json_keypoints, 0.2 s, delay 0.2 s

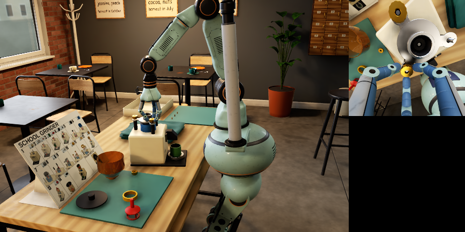R 327 122 240, -1 0 -100, -81 -59 0, 29, tips 0 -23 146, 19 12 146, -20 11 146. Base. Camera -233 1433 738, 31 -89 -33, -95 -31 -3
{"arm": {"points": [327.6, 121.5, 359.5, 346.7, 136.3, 239.4, 307.1, 107.1, 239.7], "thumb": [0.0, -23.0, 146.3], "index": [18.5, 11.9, 146.5], "middle": [-20.3, 10.6, 146.3]}, "base": [0.0, 0.0, 0.000]}

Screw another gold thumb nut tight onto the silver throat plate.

{"arm": {"points": [328.0, 121.0, 363.1, 336.8, 145.6, 243.2, 316.9, 97.9, 243.1], "thumb": [0.0, -24.0, 146.2], "index": [20.5, 12.4, 146.5], "middle": [-21.0, 11.4, 146.3]}}
